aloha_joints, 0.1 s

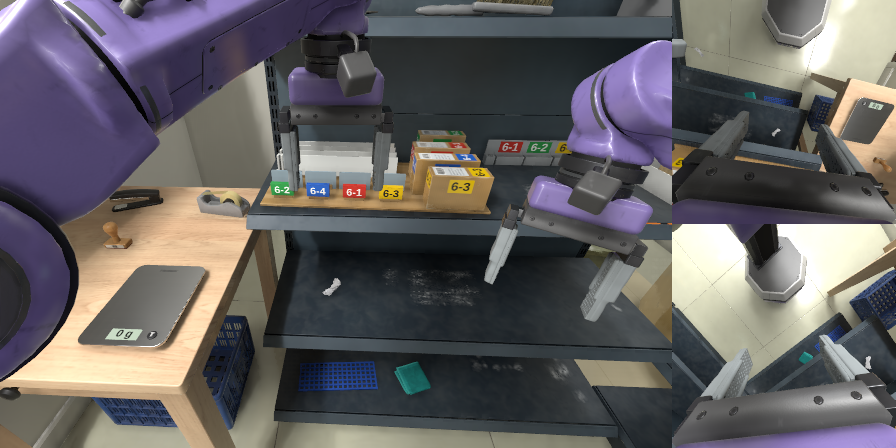R joints 148 55 61 101 10 -135 126, 395 -241 1037, -19 16 -97, 50 86 4, 94. L joints 150 -11 37 43 41 -136 86, 489 0 1134, 0 0 -100, 0 100 0, 94. Torso joints 570. Base. Head 0 34. Camera 139 0 1304, 82 0 -57, 0 -100 0
[2.622, -0.192, 0.654, 0.747, 0.712, -2.374, 1.497, 1.00, 2.590, 0.961, 1.063, 1.759, 0.171, -2.362, 2.206, 1.00, 0.570, 0.000, 0.000, 0.000, 0.001, 0.602]

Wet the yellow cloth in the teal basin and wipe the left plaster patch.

[2.621, -0.192, 0.654, 0.745, 0.713, -2.375, 1.498, 1.00, 2.489, 1.009, 1.046, 1.762, 0.060, -2.193, 2.241, 1.00, 0.570, 0.000, 0.000, 0.000, 0.000, 0.601]
